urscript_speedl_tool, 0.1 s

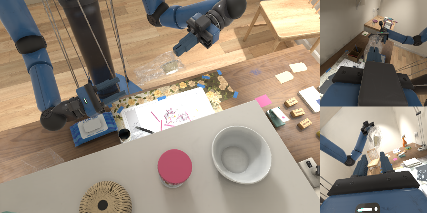R -115 630 411, 89 -17 43, 46 30 -84, 38. L 68 537 486, -76 24 -60, -62 0 79, 2. Camera 1016, 2 88 48, 100 -2 0

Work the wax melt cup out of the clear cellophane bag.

speedl(in_tool([0.041, -0.048, 0.015, -0.20, -0.43, -0.31]), a=5) # right
rq_move(66) # right
speedl(in_tool([0.000, 0.000, 0.000, 0.00, 0.00, 0.00]), a=5) # left
rq_move(255) # left
